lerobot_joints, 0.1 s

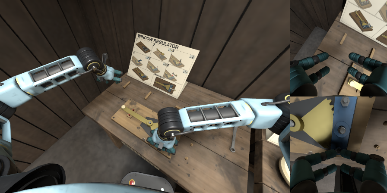R joints 83 26 -103 127 -105 81 29, 287 -33 849, 0 0 -100, -28 -96 0, 6, tips 19 -11 109, 19 11 109, -19 11 109, -19 -12 109. L joints 69 63 -70 109 -118 72 -39, 561 267 945, 49 -4 -87, 6 -99 8, 40, tips 19 28 112, 19 -28 112, -19 -28 112, -19 28 112. Torso joints 675. Base. Camera 129 14 1370, 62 10 -77, 17 -99 0
{"right_j1.pos": 82.6, "right_j2.pos": 26.1, "right_j3.pos": -102.9, "right_j4.pos": 127.2, "right_j5.pos": -105.3, "right_j6.pos": 81.3, "right_j7.pos": 29.3, "right_grip.pos": 6, "right_thumb_x.pos": 18.7, "right_thumb_y.pos": -11.2, "right_thumb_z.pos": 108.9, "right_index_x.pos": 18.6, "right_index_y.pos": 11.1, "right_index_z.pos": 109.1, "right_middle_x.pos": -18.6, "right_middle_y.pos": 11.4, "right_middle_z.pos": 109.0, "right_ring_x.pos": -18.6, "right_ring_y.pos": -11.6, "right_ring_z.pos": 109.0, "left_j1.pos": 69.3, "left_j2.pos": 62.7, "left_j3.pos": -70.0, "left_j4.pos": 108.9, "left_j5.pos": -117.8, "left_j6.pos": 71.6, "left_j7.pos": -38.6, "left_grip.pos": 36, "left_thumb_x.pos": 18.6, "left_thumb_y.pos": 28.2, "left_thumb_z.pos": 112.5, "left_index_x.pos": 18.6, "left_index_y.pos": -28.3, "left_index_z.pos": 112.5, "left_middle_x.pos": -18.6, "left_middle_y.pos": -28.0, "left_middle_z.pos": 112.3, "left_ring_x.pos": -18.6, "left_ring_y.pos": 28.3, "left_ring_z.pos": 112.5, "t1.pos": 675.0, "forward.pos": 0.0, "left.pos": 0.0, "turn_left.pos": 0.0}

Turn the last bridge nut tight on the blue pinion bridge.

{"right_j1.pos": 85.8, "right_j2.pos": 27.9, "right_j3.pos": -105.9, "right_j4.pos": 128.6, "right_j5.pos": -104.3, "right_j6.pos": 78.6, "right_j7.pos": -6.5, "right_grip.pos": 6, "right_thumb_x.pos": 18.7, "right_thumb_y.pos": -10.4, "right_thumb_z.pos": 109.1, "right_index_x.pos": 18.6, "right_index_y.pos": 10.7, "right_index_z.pos": 109.3, "right_middle_x.pos": -18.6, "right_middle_y.pos": 10.9, "right_middle_z.pos": 108.9, "right_ring_x.pos": -18.6, "right_ring_y.pos": -11.8, "right_ring_z.pos": 108.9, "left_j1.pos": 69.2, "left_j2.pos": 62.6, "left_j3.pos": -70.1, "left_j4.pos": 108.9, "left_j5.pos": -117.9, "left_j6.pos": 71.6, "left_j7.pos": -38.6, "left_grip.pos": 36, "left_thumb_x.pos": 18.5, "left_thumb_y.pos": 29.1, "left_thumb_z.pos": 112.2, "left_index_x.pos": 18.6, "left_index_y.pos": -28.2, "left_index_z.pos": 112.6, "left_middle_x.pos": -18.6, "left_middle_y.pos": -28.6, "left_middle_z.pos": 112.6, "left_ring_x.pos": -18.6, "left_ring_y.pos": 28.5, "left_ring_z.pos": 112.4, "t1.pos": 675.4, "forward.pos": 0.1, "left.pos": -0.1, "turn_left.pos": 0.0}
